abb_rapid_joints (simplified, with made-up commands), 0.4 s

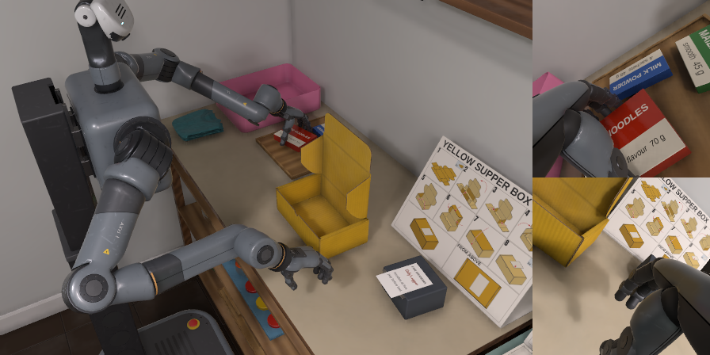R joints -53 43 12 140 30 -40 16, 341 -402 95, 13 -1 -99, 99 -1 13, 52, tips 17 12 123, 27 81 125, 6 81 124, -16 81 120. L joints 50 53 -77 85 30 -52 84, 669 249 35, 0 1 -100, -96 -28 0, 96, tips 17 15 121, 29 -108 122, 6 -109 124, -18 -109 120. Torso joints 703. Base. Camera -108 -1217 1123, 32 73 -61, 89 -45 -6
T_ROB_R: MoveAbsJ [-52.7,42.5,12.4,139.5,30.2,-40.5,16.3], v10, fine, tool0;
T_ROB_R: g_MoveTo 52.3;
T_ROB_R: Set_thumb [16.8,12.3,123.4];
T_ROB_R: Set_index [26.7,81.0,124.6];
T_ROB_R: Set_middle [5.6,81.3,124.3];
T_ROB_R: Set_ring [-15.7,81.5,120.5];
T_ROB_L: MoveAbsJ [50.4,53.4,-76.6,85.0,29.8,-52.2,83.6], v10, fine, tool0;
T_ROB_L: g_MoveTo 96.0;
T_ROB_L: Set_thumb [16.9,15.2,121.1];
T_ROB_L: Set_index [29.3,-108.5,122.1];
T_ROB_L: Set_middle [5.6,-109.0,123.8];
T_ROB_L: Set_ring [-18.2,-109.2,119.9];
Set_torso [703.2];
Set_base [0.0,0.0,0.0];

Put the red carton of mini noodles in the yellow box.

T_ROB_R: g_MoveTo 52.8;
T_ROB_R: Set_thumb [16.8,12.4,123.4];
T_ROB_R: Set_index [26.5,80.4,125.4];
T_ROB_R: Set_ring [-15.9,81.6,120.5];
T_ROB_L: MoveAbsJ [50.2,53.1,-76.6,84.7,29.4,-51.9,83.8], v10, fine, tool0;
T_ROB_L: Set_thumb [17.2,15.5,120.7];
T_ROB_L: Set_index [29.1,-108.6,122.0];
T_ROB_L: Set_middle [5.6,-109.2,123.8];
T_ROB_L: Set_ring [-18.6,-109.0,120.0];
